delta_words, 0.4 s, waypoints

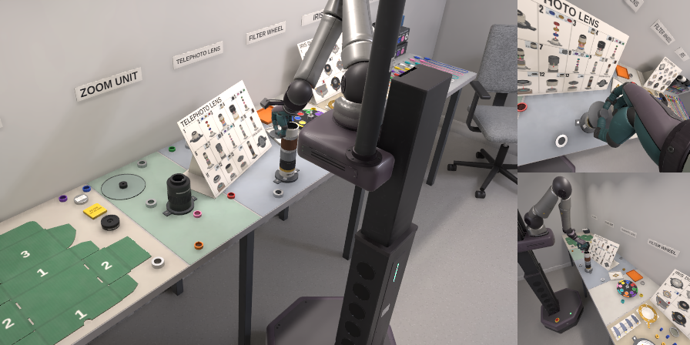R 95 833 1439, 0 100 0, -32 0 95, 9, tips 18 29 107, 18 60 109, 6 45 63, -10 43 56, -22 42 51. Base. Camera 1056, 2 57 82, 100 -3 0

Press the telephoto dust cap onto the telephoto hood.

R right 46 up 22 away 62 ccw 7 close 9t499503497i502490494m500499500r500501500l500500500 B500500500
